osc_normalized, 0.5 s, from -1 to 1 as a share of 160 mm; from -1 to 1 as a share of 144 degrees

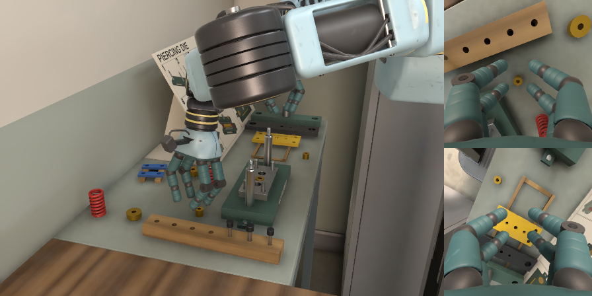R 330 -172 936, -11 18 -98, 86 51 0, 26, tips 19 -21 131, 19 21 131, -19 21 132, -19 -21 131. L 428 204 869, 8 19 -98, 92 -38 0, 26, tips 19 21 131, 19 -21 131, -19 -21 131, -19 21 131. Base. Camera 166 850 1273, 28 -87 -40, -95 -30 -1

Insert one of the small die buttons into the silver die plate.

[0.000, 0.000, 0.000, 0.000, 0.000, 0.000, 0.54, 0.000, 0.000, 0.000, 0.000, 0.000, 0.000, 0.000, 0.000, 0.000, 0.000, 0.000, 0.000, 0.001, -0.001, -0.123, 0.000, 0.000, 0.000, 0.53, 0.000, 0.000, 0.000, 0.000, 0.000, 0.000, 0.000, 0.000, 0.000, 0.000, 0.000, 0.000, 0.000, 0.000, 0.000]
